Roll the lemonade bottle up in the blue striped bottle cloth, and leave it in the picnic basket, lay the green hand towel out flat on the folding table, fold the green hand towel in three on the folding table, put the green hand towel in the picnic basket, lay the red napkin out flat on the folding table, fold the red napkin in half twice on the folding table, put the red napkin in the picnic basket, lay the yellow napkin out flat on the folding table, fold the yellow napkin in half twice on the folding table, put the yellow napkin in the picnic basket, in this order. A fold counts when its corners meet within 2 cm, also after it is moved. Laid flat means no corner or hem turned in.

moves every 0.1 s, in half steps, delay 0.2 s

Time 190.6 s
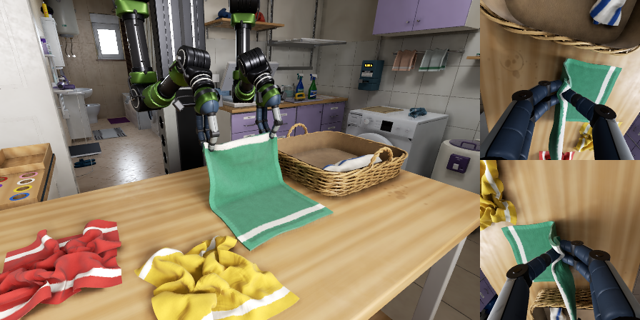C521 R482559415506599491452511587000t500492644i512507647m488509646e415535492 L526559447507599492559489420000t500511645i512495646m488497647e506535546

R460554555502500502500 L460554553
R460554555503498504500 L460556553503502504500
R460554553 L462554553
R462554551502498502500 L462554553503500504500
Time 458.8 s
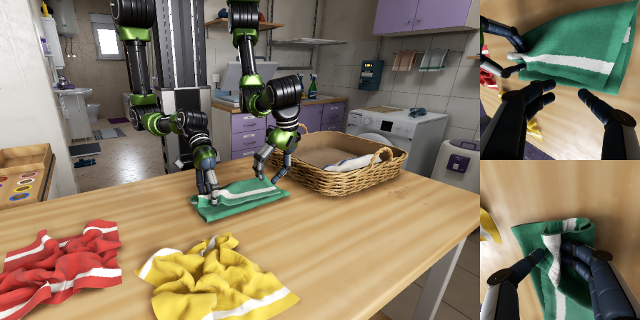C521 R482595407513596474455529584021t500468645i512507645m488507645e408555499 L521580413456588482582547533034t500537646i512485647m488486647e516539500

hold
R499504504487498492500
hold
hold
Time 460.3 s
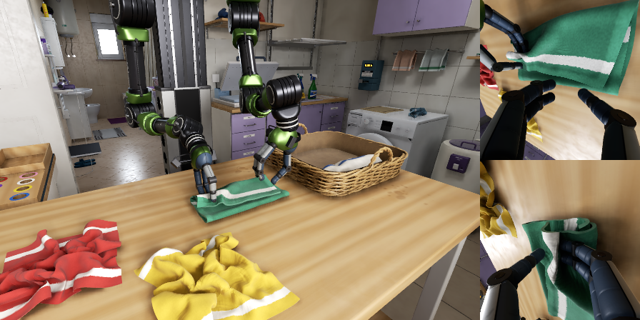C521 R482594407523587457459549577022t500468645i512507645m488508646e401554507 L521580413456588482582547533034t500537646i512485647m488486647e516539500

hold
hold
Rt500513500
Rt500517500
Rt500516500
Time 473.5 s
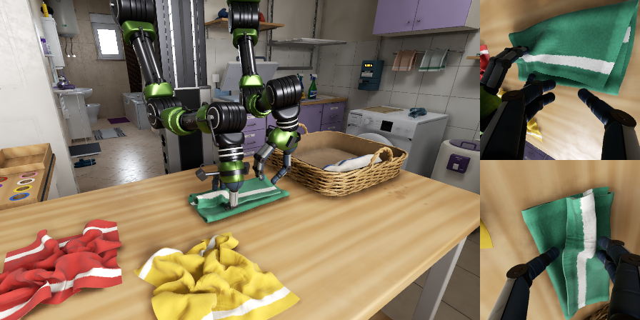C521 R494594399486594531463466587057t500491646i512566647m488565647e440544462 L521580413456588482582547533034t500537646i512485647m488486647e516539501

R487500522
R487500522
R487500522
R487500522
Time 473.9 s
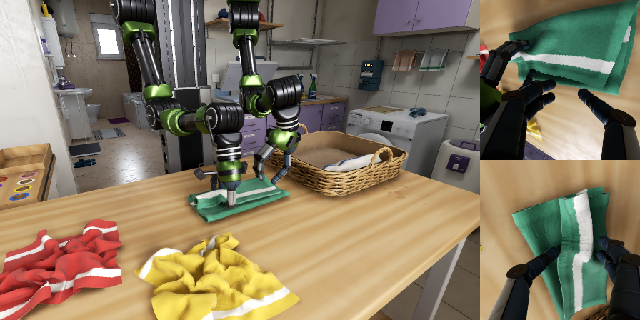C521 R493594401486594531463466587057t500491646i512566647m488565647e438546465 L521580413456588482582547533034t500537646i512485647m488486647e516539501

R487500522
R489498520
hold
R495498509
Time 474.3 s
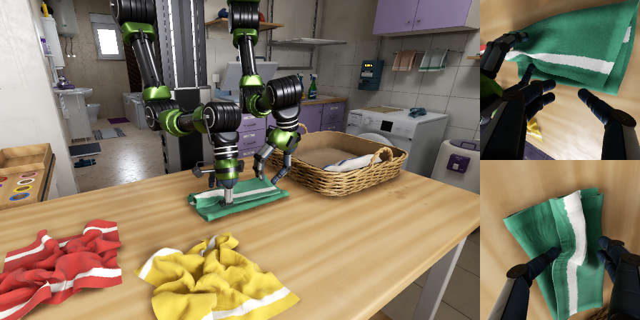C521 R491594404486594531463466587057t500491646i512566647m488565647e436547467 L521580413456588482582547533034t500537646i512485647m488486647e516539501

hold
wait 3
R500494502
R500488502
R500482500
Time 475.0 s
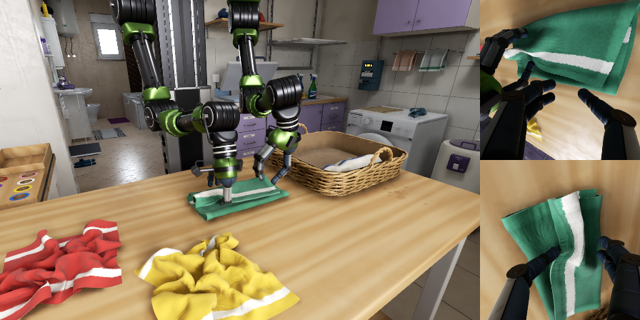C521 R490594406486594531463466587057t500491646i512566647m488565647e435548469 L521580413456588482582547533034t500537646i512485647m488486647e516539501

R500478500
R496474503491498495500
R495470505482498491500
R489466508473496486500
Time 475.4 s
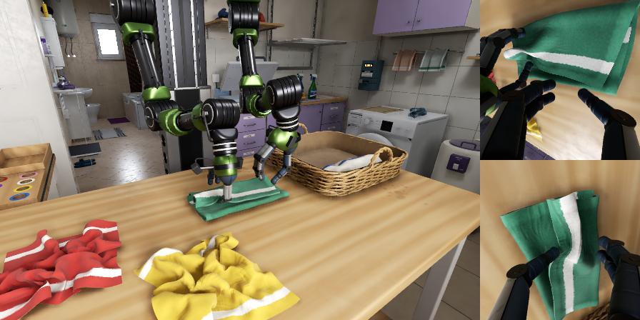C521 R490592406486594531463466587057t500491646i512566647m488565647e435548468 L521580413456588482582547533034t500537646i512485646m488486647e516539501

R484462511467496485500
R480468513465494484500
R476478516463494484500
R473488519463494482500
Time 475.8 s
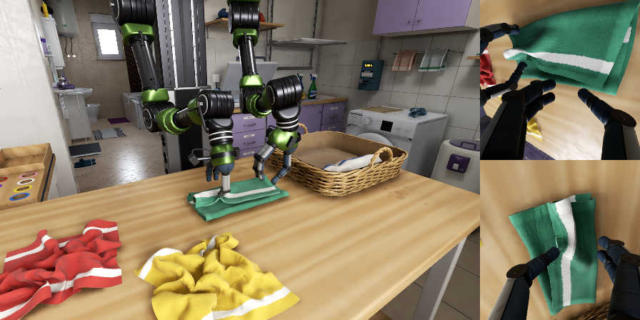C521 R489588406492598520460479589057t500491646i512566647m488565647e431550474 L521580413456588482582547533034t500537646i512485646m488486647e516539501

R467494524463494482500
R464496528463496482500
R459498535463496482500
R456498540462496480500
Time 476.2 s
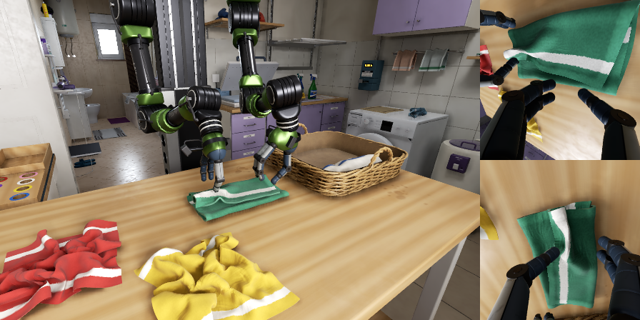C521 R485585408501600499456501590057t500491646i512566647m488565647e421554485 L521580413456588482582547533034t500537646i512485646m488486647e516539501

R454500542465494482500
R467498532473496486500
hold
R493498507
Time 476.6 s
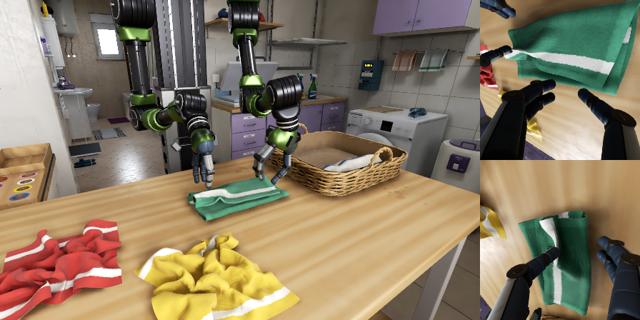C521 R479585413511597479456524586057t500491646i512566647m488565647e407555501 L521580413456588482582547533034t500537646i512485646m488486647e516539501

hold
hold
hold
Rt500489500i500492500m500492500
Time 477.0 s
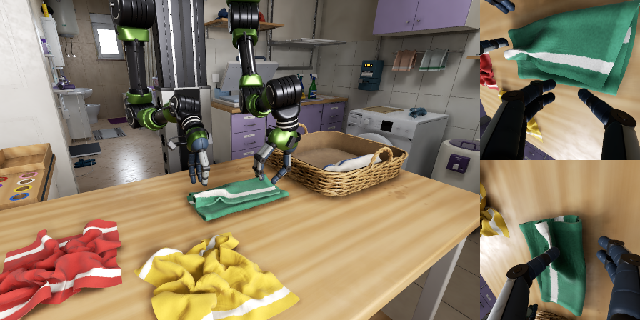C521 R477585415515595473456531584057t500491646i512566647m488565647e402555506 L521580413456588482582547533034t500537646i512485647m488486647e516539500

Rt500485500i500479503m500479503
Rt500484500i500478503m500478503
Rt500483500i500478501m500478501
Ri500479500m500479500
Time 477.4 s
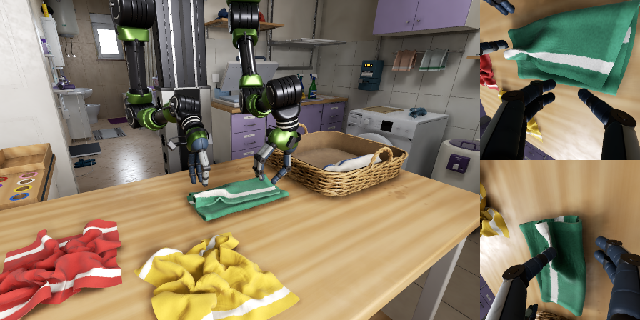C521 R477585415515595473456531584057t500483646i512558647m488558647e402555506 L521580413456588482582547533034t500537646i512485647m488486647e516539501

Ri500480499m500481499
Ri500483499m500483499
Ri500484499m500484499
Ri500485498m500485498
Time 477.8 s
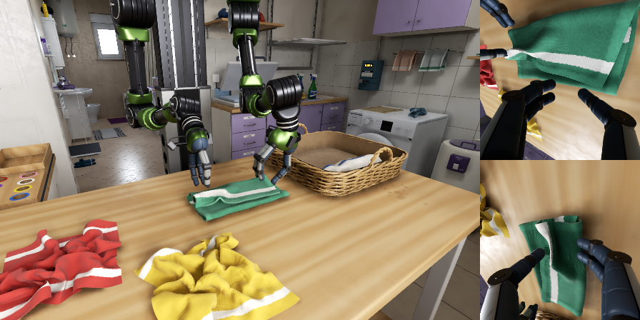C521 R477585415515595473456531584047t500467646i512532649m488532649e402555506 L521580413456588482582547533034t500537646i512485647m488486647e516539501

Rm500489498
hold
hold
hold
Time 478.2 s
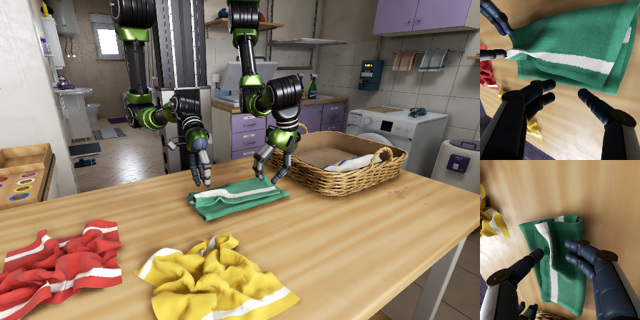C521 R477585415515595473456531584031t500466646i512514647m488514647e402555506 L521580413456588482582547533034t500537646i512485646m488486647e516539501

R500506500511500506500i500499500m500499500
R501512496525500514500
R503516493535500518500
R505516495536498520500
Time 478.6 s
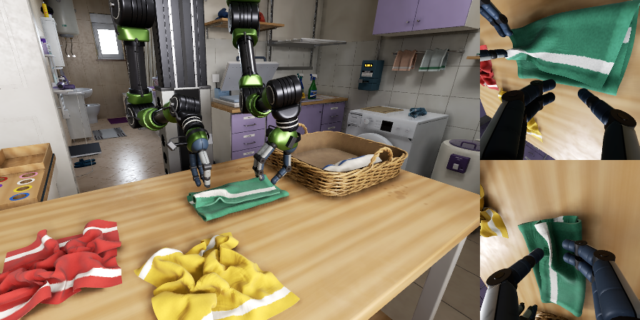C521 R477585415513596475455528585028t500466646i512512647m488512646e402555505 L521580413456588482582547533034t500537646i512485646m488486647e516539501

R504518497529498515500
R502518500518500509500
R500520502511500504500
R498520502507500503500
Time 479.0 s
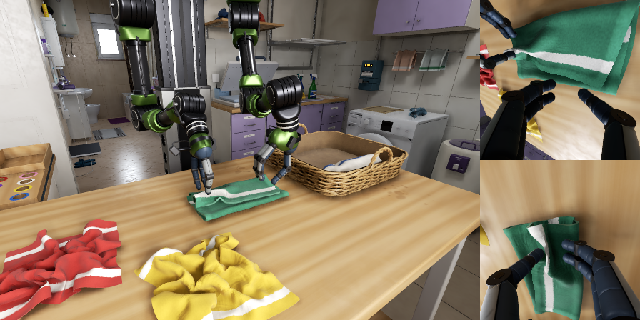C521 R477588414504600493453508588028t500466646i512511647m488511646e411555497 L522580413456588482582547533034t500537646i512485647m488486647e516539501

R500520502507500503500
R500518502
R500518502
R500516502502500502500
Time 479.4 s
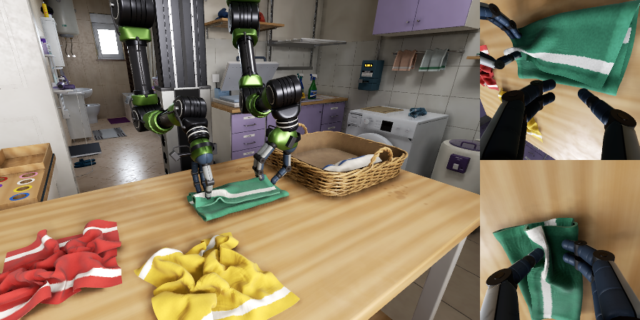C521 R477592414502600498453503588028t500466646i512511647m488511646e412555495 L521580413456588482582547533034t500537646i512485646m488486647e516539501

R500514502
R500512502
R500510502
R500510502
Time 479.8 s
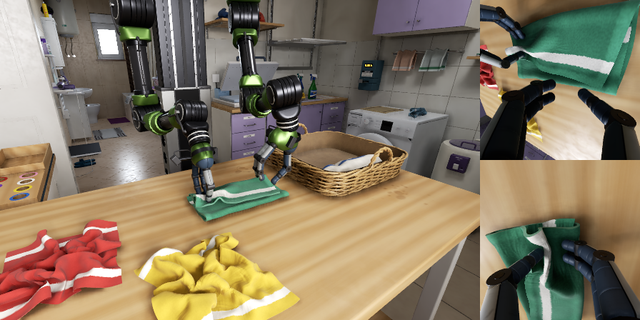C521 R477594414501600499453501588028t500466646i512511647m488511646e413555494 L521580413456588482582547533034t500537646i512485647m488486647e516539501

hold
hold
R498506502
hold
hold
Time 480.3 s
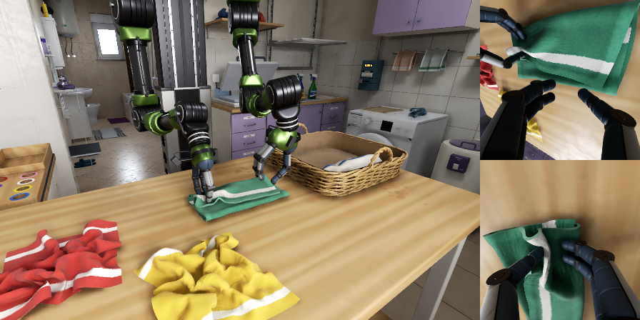C521 R477595414501600499453502588027t500466646i512511647m488511646e413555494 L521580413456588482582547533034t500537646i512485646m488486647e516539501

hold
Rt500478500
Rt500474500
Rt500476500
Rt500482499
Rt500487499
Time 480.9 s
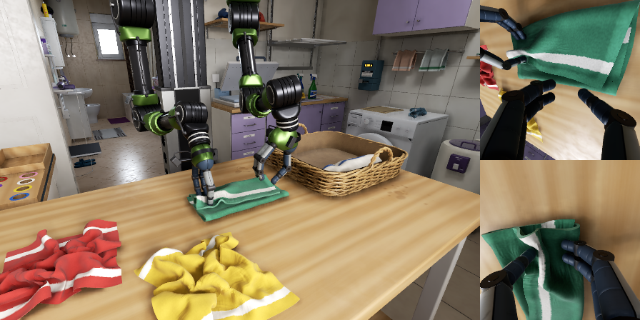C521 R477595414501600499453502588044t500449646i512511646m488510646e413555495 L521580413456588482582547533034t500537646i512485647m488486647e516539501

hold
hold
hold
hold
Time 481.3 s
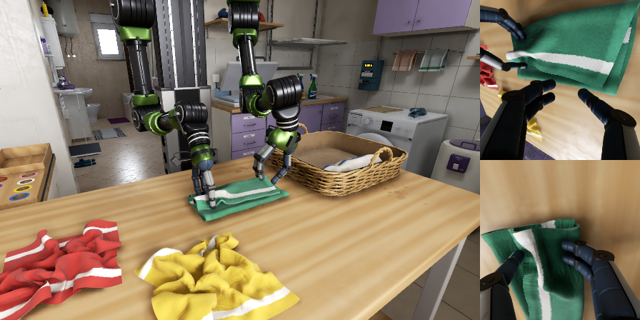C521 R477595414501600499453501588059t500434646i512511646m488510646e413555495 L521580413456588482582547533034t500537646i512485647m488486647e516539501

R500498502
R500494502
R500486502
R500480500
R500470498
R501464494498502500500
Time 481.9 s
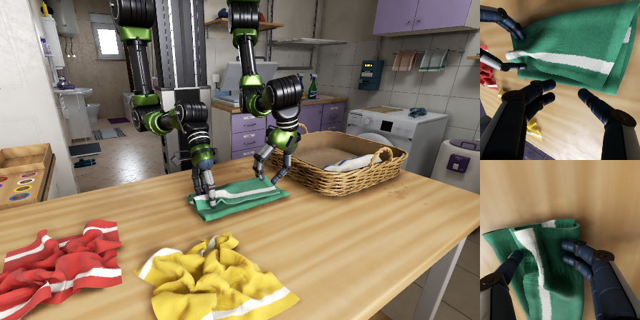C521 R477595414501600499453501588060t500433645i512511646m488510646e413555494 L521580413456588482582547533034t500537646i512485647m488486647e516539501

R500462486496502499500
R501468480496504499500
R501478482
hold
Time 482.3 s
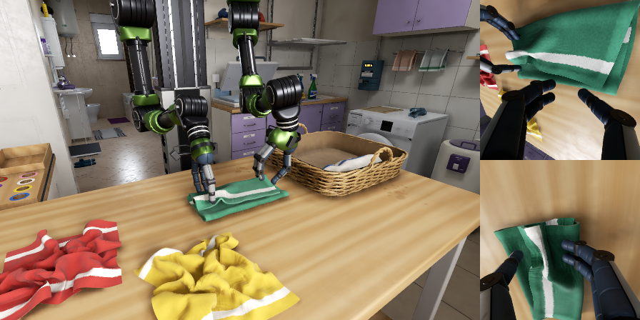C521 R477590413501600498454502589060t500433645i512511647m488511646e414555493 L521580413456588482582547533034t500537646i512485647m488486647e516539501

R499494496
hold
R500498502
R502498488
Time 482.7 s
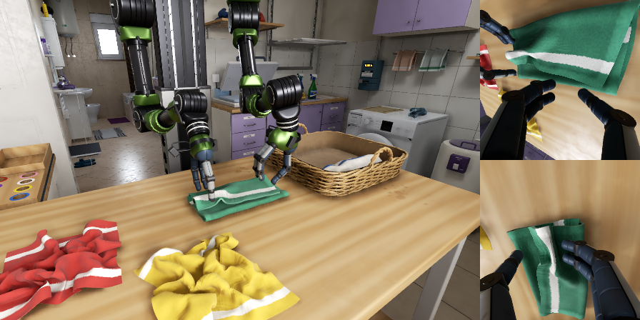C521 R477587410502600497455503589060t500433645i512511647m488511646e415555492 L521580413456588482582547533034t500537646i512485646m488486647e516539501

R502498465498502500500
R503496443498504498500
R503494433498506498500
R504494428498506498500
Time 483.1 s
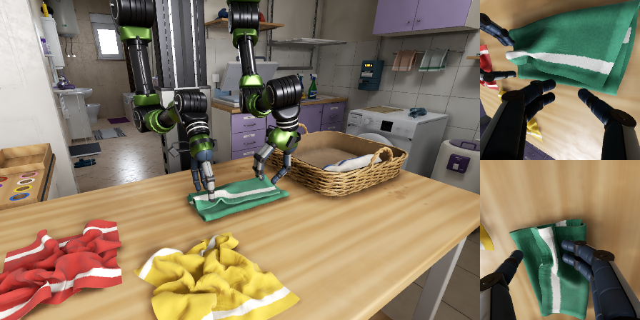C521 R478587408501600497455503589060t500433645i512511647m488511646e416555490 L521580413456588482582547533034t500537646i512485646m488486647e516539501

R504494428498506498500
R503494445
R501496467498504500500
hold
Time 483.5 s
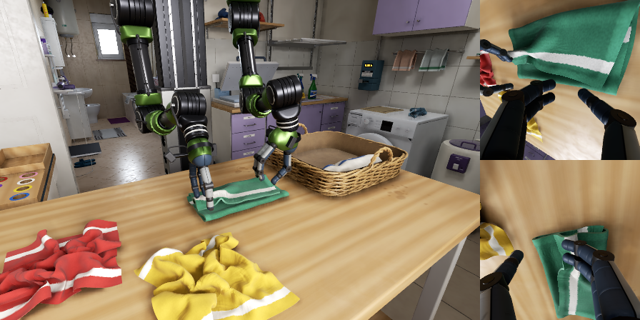C521 R478587397502600496458505590060t500433645i512511647m488511646e421554483 L521580413456588482582547533034t500537646i512485646m488486647e516539501

hold
hold
Rt500503500i500505500m500504500
Rt500511500i500512500m500512500
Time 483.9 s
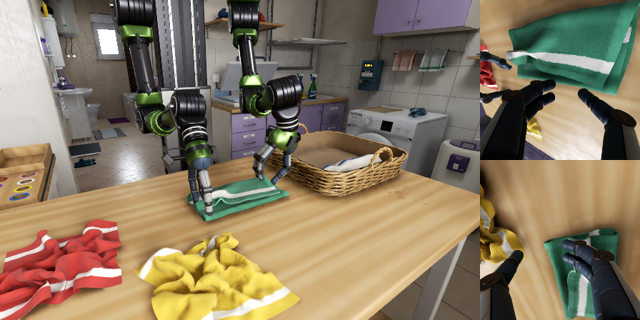C521 R478586393502600495459505591060t500433645i512511647m488511646e422553480 L521580413456588482582547533034t500537646i512485646m488486647e516539501

Ri500519503m500514501
Ri500522504m500515501
Ri500522503m500516501
Ri500522501m500516500
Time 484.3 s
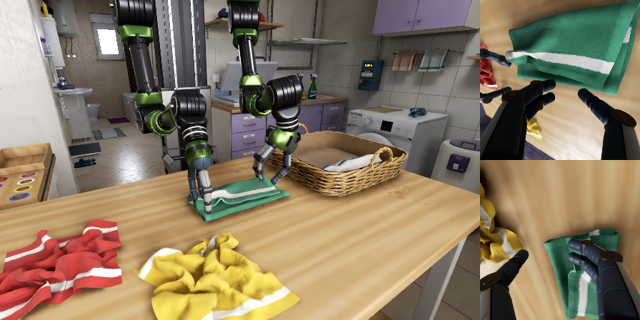C521 R479586393502600495459505591063t500443645i512525648m488522647e422553480 L521580413456588482582547533034t500537646i512485647m488486647e516539501

Ri500523499m500515499
Ri500523497
Ri500520496
Ri500515497m500502500
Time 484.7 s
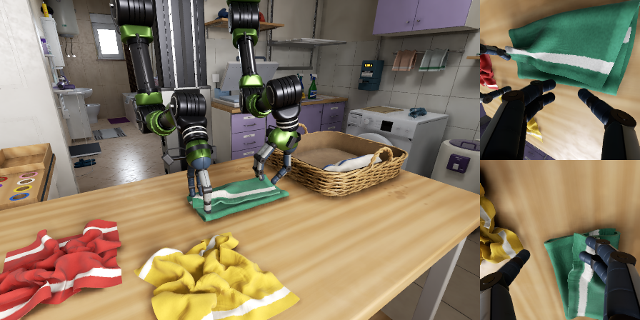C521 R478586393502600495459505591084t500444645i512551650m488539647e422553480 L521580413456588482582547533034t500537646i512485647m488486647e516539501

Ri500511498
Ri500508499
Ri500508498
Ri500507498
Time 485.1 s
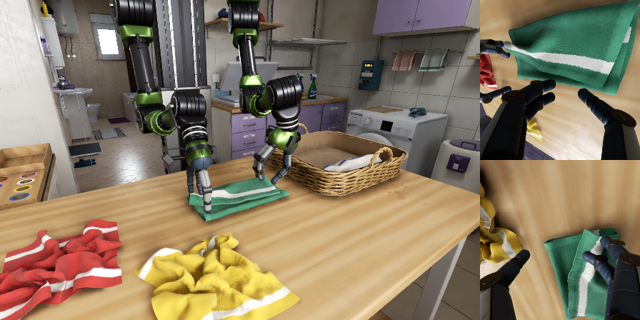C521 R478586393502600495459505591095t500444645i512570647m488543647e422553480 L521580413456588482582547533034t500537646i512485647m488486647e516539501

hold
hold
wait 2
R503498504 L501498504 B500499500
R505498505 L505498505 B500498500
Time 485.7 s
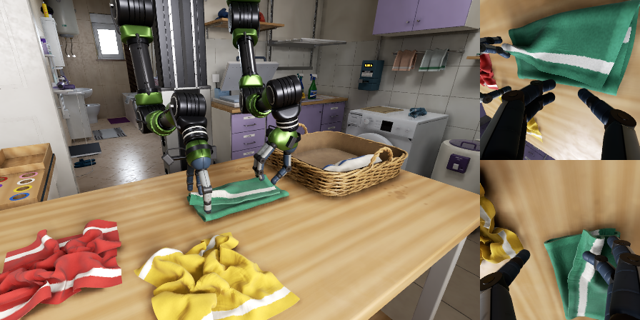C521 R478586393502600495459505591099t500444645i512578645m488543647e422553480 L521580413456588482582547533034t500537646i512485647m488486647e516539501

R507498507 L507498507 B500496500
R510498509 L512498508 B500494500
R514498510 L514498510 B500493500
R516498512 L516498512 B500492500
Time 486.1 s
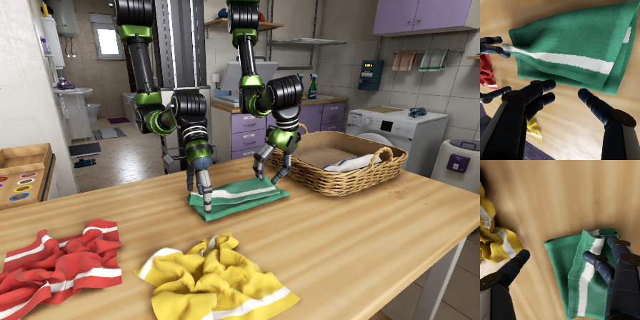C521 R478586393502600495459505591099t500444645i512578645m488543647e422553480 L521580413456588482582548533034t500537646i512485647m488486647e515539501

R521500515 L521500515 B500490500
R525500516 L523500516 B500488500
R527500518 L525500518 B500488500
R529498517 L528498520 B500487500
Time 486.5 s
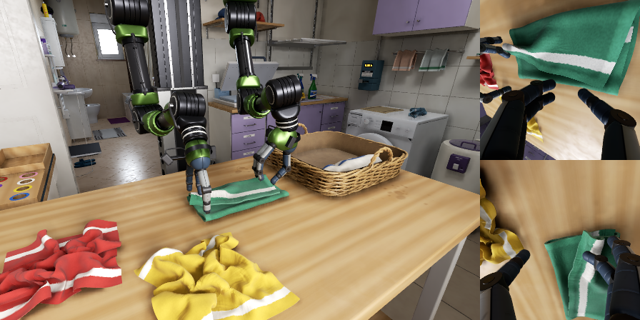C521 R478586392502600495459505591099t500444645i512578645m488543647e419553478 L521580413456588482582548533034t500537646i512485647m488486647e513540500

R532498521 L532498521 B500486500
R534498523 L534498523 B500484500
R534500523 L536498522 B500484499
R535500525 L536498524 B500484499
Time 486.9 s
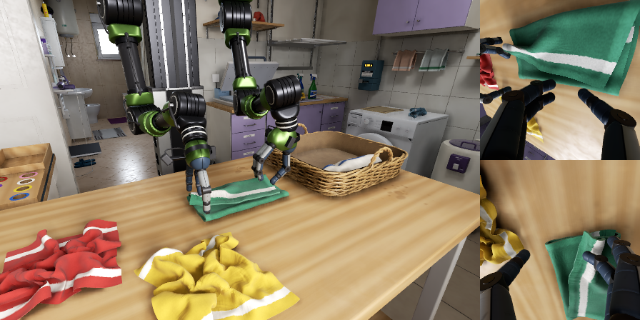C521 R478586392502600495459505591099t500444645i512578645m488543647e416553475 L521580413456588482582548533034t500537646i512485647m488486647e510541499

R536498524 L538498524 B500483500
R538498524 L539500526 B500483500
R540498524 L539500526 B500483500
R538498524 L539500526 B500483500
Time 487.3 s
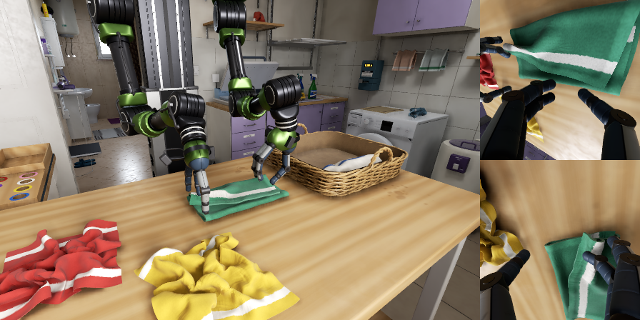C521 R477586392502600495459505591099t500444645i512578645m488543647e412553472 L521580412456588482582548533034t500537646i512485646m488486647e506542497

R539498526 L538498524 B500483500
R536498524 L536498524 B500484500
R536498524 L534498523 B500484500
R536498522 L535498525 B500485500
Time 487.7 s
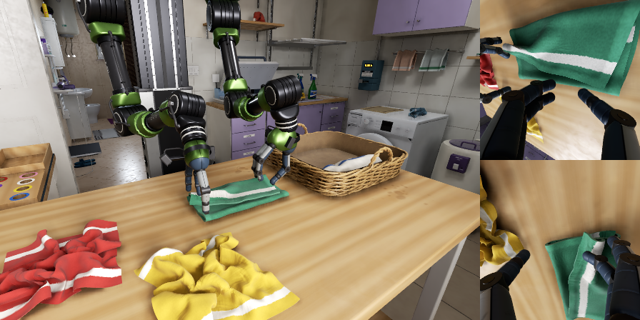C521 R478586392502600495459505591099t500444645i512578645m488543647e408552468 L521580412456588482582548533034t500537646i512485646m488486647e502542496

R534498523 L534498523 B500486500
R532498521 L532498521 B500487499
R530498519 L530500519 B500487500
R525500516 L525500516 B500489500
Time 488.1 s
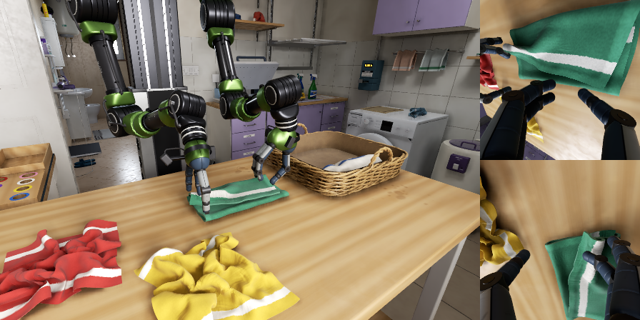C521 R478586392502600495459505591099t500444645i512578645m488543647e405552465 L521580413456588482582548533034t500537646i512485647m488486647e498543494

R523500514 L521498515 B500490500
R518500513 L519498515 B500492499
R516498512 L516498513 B500493500
R512498510 L514498510 B500495500
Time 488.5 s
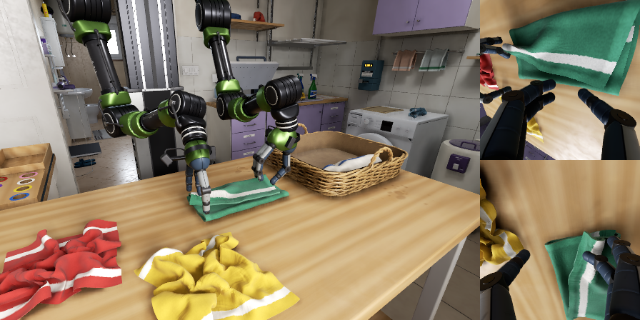C521 R478586392502600495460505591099t500444645i512578645m488543647e403551462 L521580412456588482582548532034t500537646i512485647m488486647e495543493

R510498509 L510498509 B500496500
R507498505
R503498504 L503500504
hold
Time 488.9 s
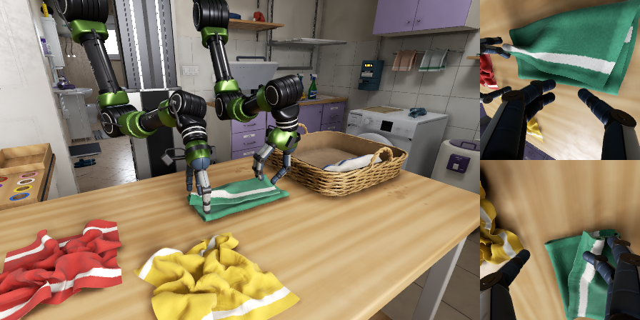C521 R478586392502600495460505591099t500444645i512578645m488543647e402551461 L521580413456588482582548532034t500537646i512485646m488486647e494543492

hold
hold
hold
Rm500508500
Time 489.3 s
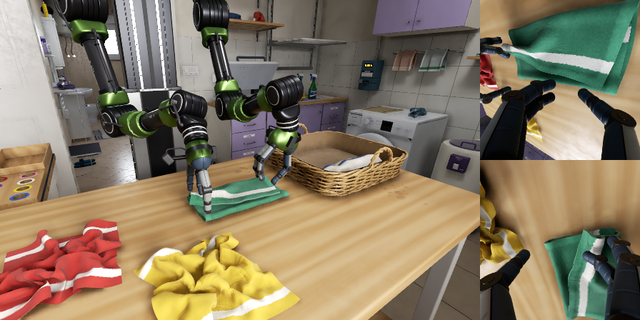C521 R479586393502600495460505591099t500444645i512578645m488543647e402551461 L522580413456588482582548532034t500537646i512485646m488486647e494543492

Rm500515500
Rm500515500
Rm500512500
hold
hold
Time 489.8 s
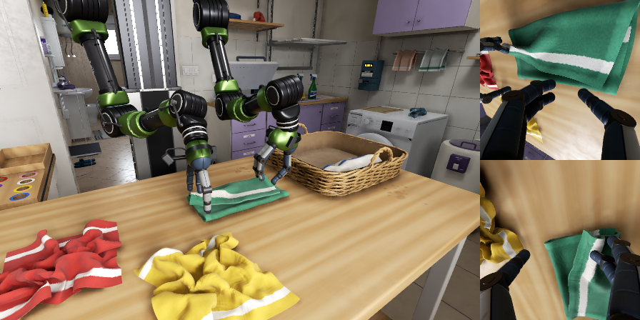C521 R478586393502600495460505591106t500444645i512578645m488556647e402551461 L521580413456588482582548532034t500537646i512485647m488486647e494543492

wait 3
R500500502507494491500
R503504504513488482500
R503506504518482475500
R503508504522480472500
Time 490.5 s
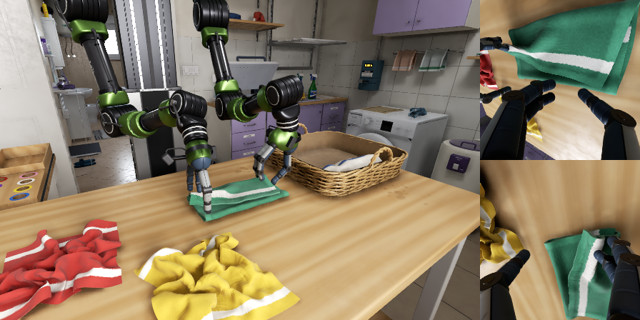C521 R479586393503600496459505591108t500444645i512578645m488561647e402551461 L522580413456588482582548532034t500537646i512485647m488486647e494543492

R500508502521480470500
R500510500521482470500
R498510500520482472500
R500510500518484477500
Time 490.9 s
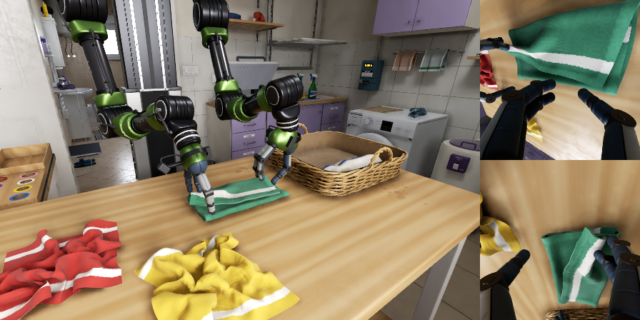C521 R480588393516598508451502587108t500444645i512578645m488561647e398552460 L521580413456588482582548532034t500537646i512485647m488486647e494543492

R500510502512490484500
R500512502507494491500
R498514502
R498516502
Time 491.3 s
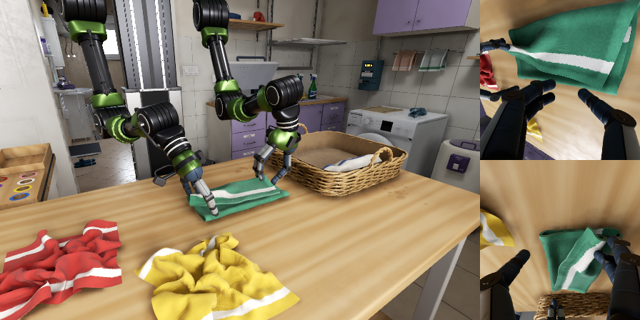C521 R480589393528594519443500582108t500444645i512578645m488561647e396552459 L521580413456588482582548532034t500537646i512485647m488486647e494543492

hold
hold
hold
hold
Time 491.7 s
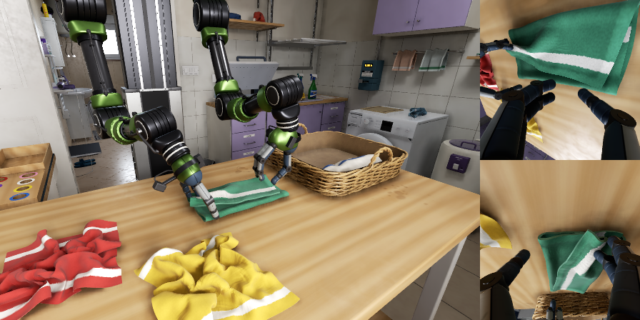C521 R480592393529593521442500582108t500444645i512578645m488561647e395552459 L521580413456588482582548532034t500537646i512485647m488486647e494543492

R498502502500500498500
R498506500502500498500
R498508500503500495500
R498508500
R498508500503500495500
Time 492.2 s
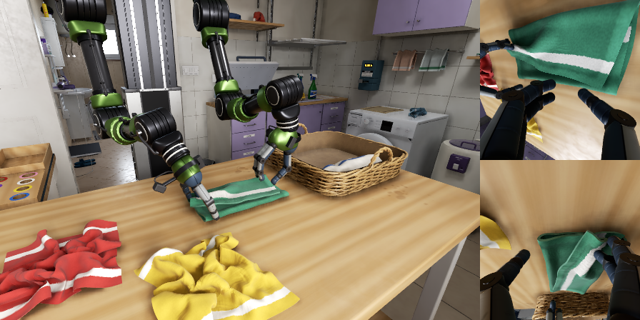C521 R480592394530593521442500582108t500444645i512578645m488561647e395552460 L521580413456588482582548532034t500537646i512485646m488486647e494543492

R498508502
R498508502503500495500
R498508502
R498508500503500495500
